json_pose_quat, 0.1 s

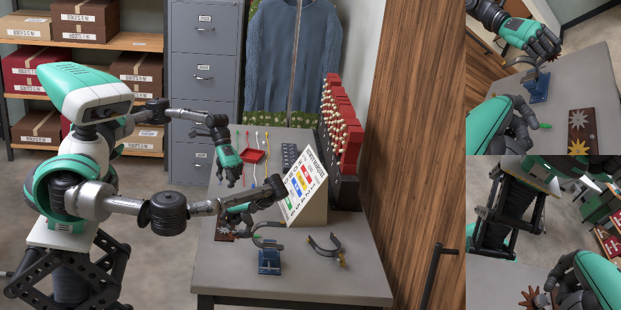R 513 -112 112, -5 4 -100, -85 52 6, 13, tips 18 27 106, 17 66 108, 6 44 69, -10 41 61, -22 40 55. L 481 125 150, 1 -3 -100, -45 89 -3, 30, tips 16 -16 107, 16 -78 107, 6 -44 75, -10 -40 66, -22 -39 60. Base. Camera 438 -1522 1033, 4 91 -42, 100 -2 5
{"right": {"position": [0.513, -0.112, 0.112], "rotation": [0.014, 0.489, -0.872, -0.029], "gripper": 0.013, "thumb": [0.018, 0.027, 0.106], "index": [0.017, 0.066, 0.108], "middle": [0.006, 0.044, 0.069], "ring": [-0.010, 0.041, 0.061], "little": [-0.022, 0.040, 0.055]}, "left": {"position": [0.481, 0.125, 0.150], "rotation": [0.001, -0.230, 0.973, -0.016], "gripper": 0.030, "thumb": [0.016, -0.016, 0.107], "index": [0.016, -0.078, 0.107], "middle": [0.006, -0.044, 0.075], "ring": [-0.010, -0.040, 0.066], "little": [-0.022, -0.039, 0.060]}, "base": [0.000, 0.000, 0.000]}

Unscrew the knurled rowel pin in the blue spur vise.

{"right": {"position": [0.513, -0.113, 0.113], "rotation": [0.006, 0.277, -0.960, -0.033], "thumb": [0.018, 0.028, 0.106], "index": [0.017, 0.067, 0.108], "middle": [0.006, 0.044, 0.073], "ring": [-0.010, 0.041, 0.063], "little": [-0.021, 0.040, 0.059]}, "left": {"position": [0.481, 0.124, 0.150], "thumb": [0.016, -0.015, 0.107], "index": [0.015, -0.078, 0.108], "middle": [0.006, -0.043, 0.074], "little": [-0.021, -0.039, 0.060]}}
